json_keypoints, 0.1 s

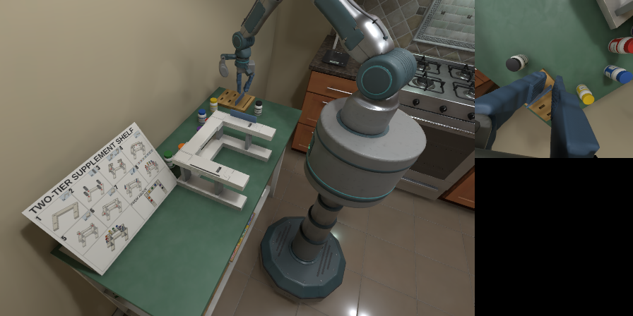R 596 -211 164, 0 0 -100, 82 57 0, 15. Base. Camera 124 814 844, 29 -63 -72, -89 -45 4
{"arm": {"points": [596.4, -211.9, 284.3, 581.9, -221.3, 164.3, 610.7, -201.4, 164.3]}, "base": [0.0, 0.0, 0.000]}

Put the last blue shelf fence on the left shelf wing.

{"arm": {"points": [615.5, -245.8, 268.7, 599.9, -253.4, 148.6, 631.6, -238.5, 148.7]}, "base": [0.0, -0.2, 0.000]}
